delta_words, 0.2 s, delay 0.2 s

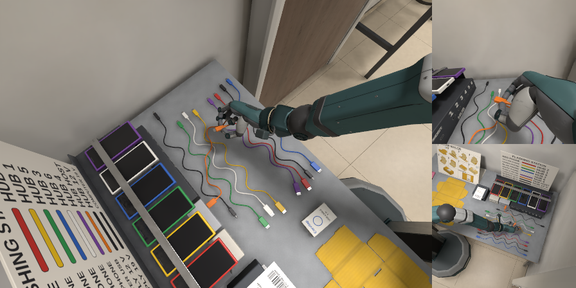R -18 600 240, -66 69 -29, -39 1 92, 1, tips 18 35 107, 18 57 108, 6 45 63. Base. Camera 719, -5 95 31, 100 5 0

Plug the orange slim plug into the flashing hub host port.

R left 16 down 12 near 24 ccw 2 close 1t501510495i502491495m500500500 B500500500
